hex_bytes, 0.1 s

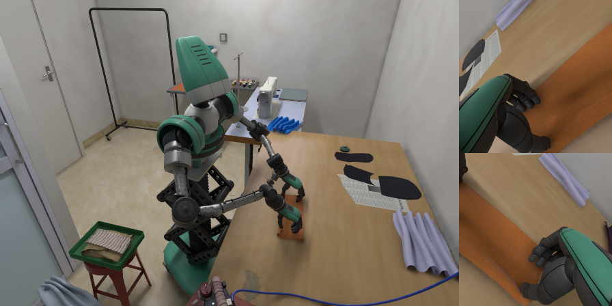R 248 892 887, 0 100 0, 100 0 -5, 33, tips 15 13 124, 21 62 125, 4 61 125, -13 62 122, -28 64 110. L 304 916 1101, -1 100 0, -95 -1 30, 53, tips 11 -4 124, 21 -73 125, 4 -72 125, -12 -73 122, -28 -75 109. Base. Camera 1731, -1 51 86, 100 1 0

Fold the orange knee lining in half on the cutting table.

80E7C37E07E17FE7F3CA180082A7FF800800800800800800800800800800800800800800800800800800710800800800800800800800800800800800800800800800800800800
